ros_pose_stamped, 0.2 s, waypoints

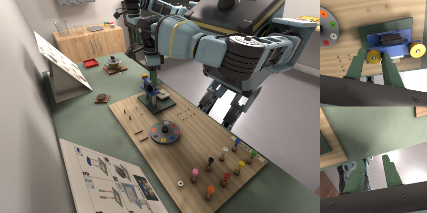R 402 -310 232, 0 0 -100, -7 -100 0, 32. L 496 -9 164, 1 1 -100, -40 -92 -1, 31. Base. Camera 800 510 522, -42 -65 -64, -83 56 -3
right_pose: {position: {x: 0.4019, y: -0.3102, z: 0.2318}, orientation: {x: 0.999, y: -0.037, z: 0.000, w: 0.000}}
right_gripper: {position: 0.0318}
left_pose: {position: {x: 0.4956, y: -0.0094, z: 0.1641}, orientation: {x: -0.979, y: 0.205, z: -0.004, w: 0.004}}
left_gripper: {position: 0.0312}
base: {forward: 0.0000, left: 0.0000, turn_left: 0.000}

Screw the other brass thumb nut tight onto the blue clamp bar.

right_pose: {position: {x: 0.4018, y: -0.3101, z: 0.2317}, orientation: {x: 0.999, y: -0.037, z: 0.000, w: 0.000}}
left_pose: {position: {x: 0.4957, y: -0.0093, z: 0.1639}, orientation: {x: -0.999, y: -0.041, z: -0.004, w: 0.000}}
base: {forward: -0.0001, left: -0.0001, turn_left: 0.000}
